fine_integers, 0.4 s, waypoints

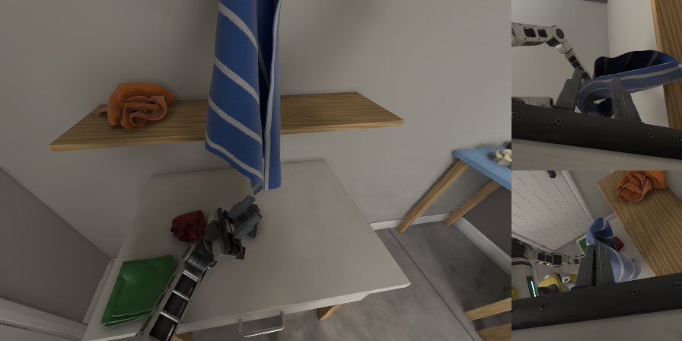R 419 -85 1466, 15 73 -66, 95 -28 -10, 2. L 370 -42 1023, 12 -71 69, 99 16 0, 39. Base. Head -9 41. Camera 123 -13 1355, 74 -11 -66, -15 -99 0
41862,-8541,146624,-19909,-14205,-8081,236,37021,-4175,102305,5656,6639,-13243,3935,0,0,0,-1515,7195

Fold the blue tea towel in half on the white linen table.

41860,-8552,146608,-19897,-14211,-8088,9,37478,-7492,102618,5668,6659,-13235,3935,-3,0,0,-1539,7195
